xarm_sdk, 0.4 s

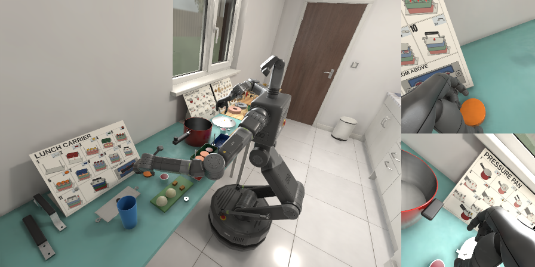R 377 -127 193, 0 0 -100, 100 0 0, 37, tips 15 11 124, 15 82 125, 6 43 74, -10 40 66, -21 39 59. L 455 575 26, 0 -37 -93, -100 -1 0, 42, tips 15 -8 125, 15 -86 125, 6 -43 74, -10 -40 66, -21 -39 60. Base. Camera -166 1096 764, 43 -74 -51, -83 -54 9
right.set_servo_cartesian([377.2, -126.9, 192.5, -180.0, -0.1, 90.1])
right.set_gripper_position(326)
right.move_thumb(14.5, 10.7, 124.3)
right.move_index(15.1, 81.8, 125.5)
right.move_middle(6.5, 43.1, 73.8)
right.move_ring(-10.0, 40.1, 65.9)
right.move_little(-21.3, 38.7, 59.2)
left.set_servo_cartesian([455.2, 574.9, 26.4, -180.0, -21.9, -89.3])
left.set_gripper_position(371)
left.move_thumb(15.1, -7.6, 124.5)
left.move_index(14.8, -85.8, 125.4)
left.move_middle(6.2, -43.3, 74.1)
left.move_ring(-9.9, -39.8, 65.9)
left.move_little(-21.4, -38.7, 59.7)
base.move(0.0, 0.0, 0.0)

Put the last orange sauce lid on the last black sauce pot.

right.set_servo_cartesian([377.1, -127.0, 192.6, -180.0, -0.1, 90.1])
right.set_gripper_position(325)
right.move_thumb(14.5, 10.9, 124.3)
right.move_index(15.1, 81.7, 125.5)
right.move_middle(6.5, 43.2, 73.9)
right.move_ring(-10.0, 40.2, 66.0)
right.move_little(-20.7, 38.6, 59.1)
left.set_servo_cartesian([455.0, 574.6, 12.5, -180.0, -21.9, -89.2])
left.set_gripper_position(377)
left.move_thumb(15.2, -7.1, 124.5)
left.move_index(14.8, -86.1, 125.3)
left.move_middle(6.3, -43.5, 73.7)
left.move_ring(-9.9, -39.9, 65.9)
left.move_little(-21.2, -38.6, 59.8)
base.move(0.0, 0.2, 0.0)
